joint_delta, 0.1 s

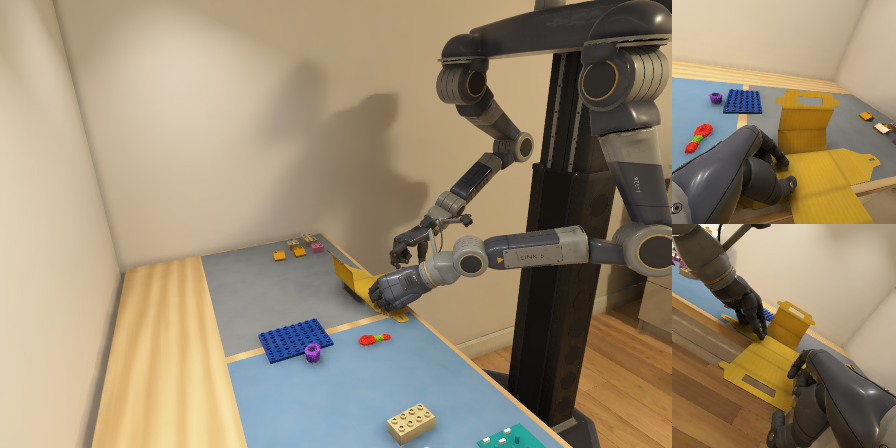R joints -6 -47 -4 106 -28 0 35, 294 -131 778, 36 18 -91, 93 2 37, 30, tips 16 15 107, 16 78 107, 6 43 74, -10 40 66, -22 39 59. L joints 87 15 -127 88 18 -22 55, 425 -39 795, 5 -73 -68, -100 -7 0, 6, tips 15 -32 125, 15 -62 126, 6 -44 75, -10 -40 66, -21 -39 60. Torso joints 629. Base. Camera 824 698 1263, -35 -88 -33, -92 39 -5

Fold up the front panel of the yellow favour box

R432531520526528412515500t500500500i500500500m500500499r500500500l500500500 L498499500493497500496502t492503500i500501500m500500500r500499500l501500500 B500500500
